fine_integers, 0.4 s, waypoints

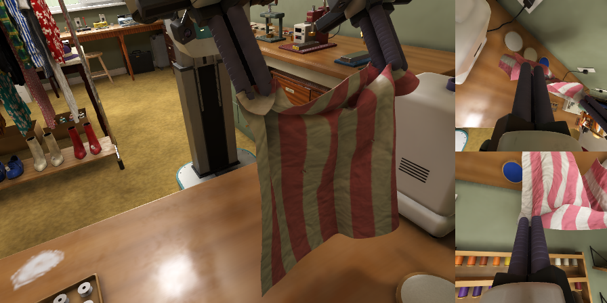R 912 -316 1099, 54 8 -84, -74 53 -42, 8. L 908 -99 1079, 67 -20 -71, 51 -57 64, 8. Camera 1148 -458 1202, -78 33 -54, 45 89 -10
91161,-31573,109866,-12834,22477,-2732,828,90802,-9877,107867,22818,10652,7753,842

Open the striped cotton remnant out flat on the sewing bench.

97371,-31165,109190,-12001,20910,-3392,454,96542,-9431,107108,20942,9736,9565,422
